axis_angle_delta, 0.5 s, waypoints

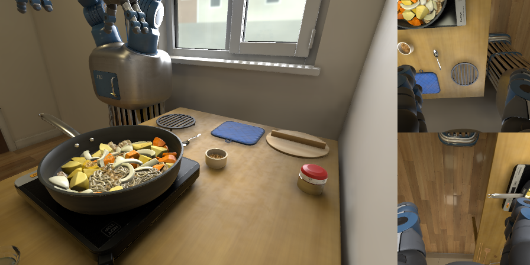R 441 75 444, 0 0 -100, 0 100 0, 115, tips 0 -72 116, 15 70 117, -15 70 117. L 341 374 387, 0 0 -100, 0 -100 0, 115, tips 0 72 116, 15 -71 117, -15 -71 117. Camera 794 919 353, -78 -47 -42, -53 85 2

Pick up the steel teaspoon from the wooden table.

right position: 0.0 0.0 -1.6
left position: 0.0 0.0 -1.6
